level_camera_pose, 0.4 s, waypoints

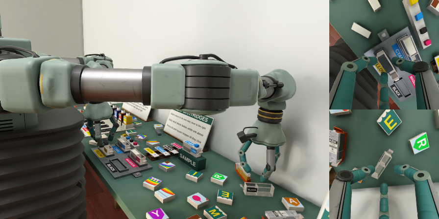R 283 323 593, 0 100 0, 3 0 100, 45, tips 0 -30 147, 26 15 147, -26 15 147. L -205 338 797, 9 99 12, 83 -14 55, 36, tips 0 26 147, 22 -13 147, -23 -13 147. Base. Camera 390, 1 26 97, 100 -5 0
R571581398500600500503500600045t500500500i500500500m500500500 L449585449509599512583486555036t500500500i500500500m500500500 B500500500

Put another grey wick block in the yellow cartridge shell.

R570581398500600500503500600044 L448583449509599513583486555036
